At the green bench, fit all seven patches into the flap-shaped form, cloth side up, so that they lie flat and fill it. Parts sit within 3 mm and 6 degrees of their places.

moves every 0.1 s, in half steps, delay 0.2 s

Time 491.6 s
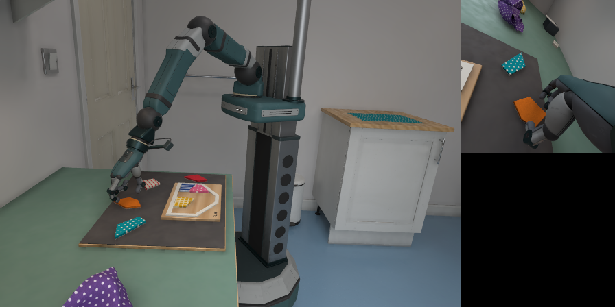C516 R427596452503600505444505417037t515511612i515582614m506543574e471476524

R500520500
R500516500
R500510500
hold
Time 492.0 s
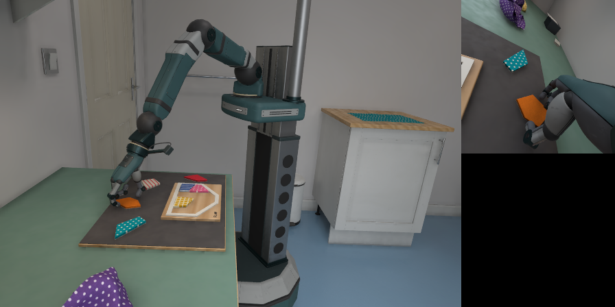C516 R427600452503600505444506417037t515511612i515582614m506543574e470479523

R500506502500500500500t500505495i501496494
R501508504497500503500
R501508504495500503500t501504496i501496496
R500506502495500503500t501504498i501496499
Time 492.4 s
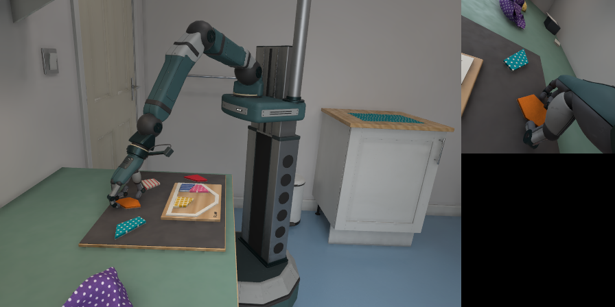C516 R427601452503600504444505417032t515514610i516579610m506543574e470479523

R500506500t501504499i501495500
Rt500502499i500498499
R500504500t500504500i500497499m500500498
Rm500500497
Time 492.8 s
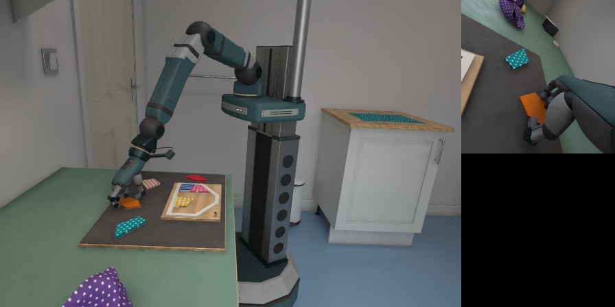C516 R427602452501600501444501417028t516517607i516576607m506543574e470479523

hold
Rm500500498
hold
R498502500500502498500
R498504502494516491500
R498504502486530484500
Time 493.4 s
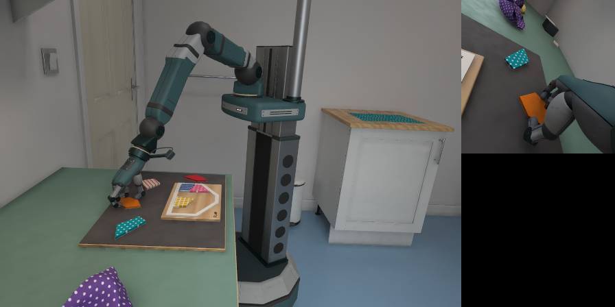C516 R427602452501600501444501417028t516517607i516576607m506543571e470479523

R498504502484536481500
R497504505481538479500
R497504505480538482500
R499504504478536482500
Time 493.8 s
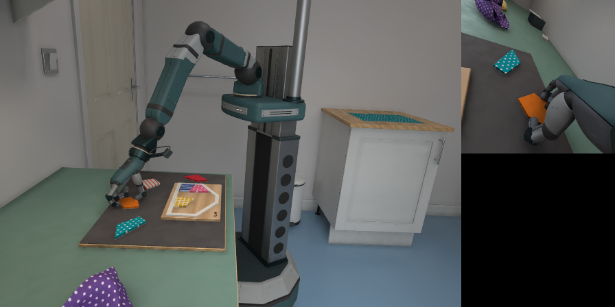C516 R427602452512599488426501432027t515518607i516576607m506543571e469479523

R499504504476534485500
R499504506476532485500
R499504506477530487500
R499504504475528487500
